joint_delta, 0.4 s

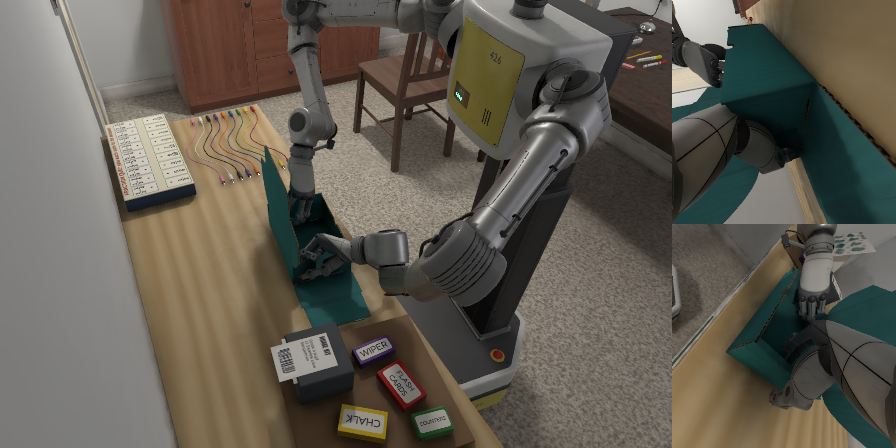R joints 67 57 -109 119 15 -28 29, 525 -128 38, 33 -12 -94, 11 99 -9, 51, tips 13 17 134, 25 84 136, 7 85 135, -11 44 72. L joints 66 42 -124 105 -44 -57 63, 568 80 26, 86 10 -50, -11 99 1, 0, tips 17 -42 133, 26 -57 134, 6 -55 134, -11 -46 60. Torso joints 757. Base. Camera 779 806 911, -27 -67 -69, -94 35 3

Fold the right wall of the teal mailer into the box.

R502499499499502501500489t501506500i500494500m500495500r500500500 L485491500478472485504500t503474489i496512495m500510494r500501501 T499 B500500500
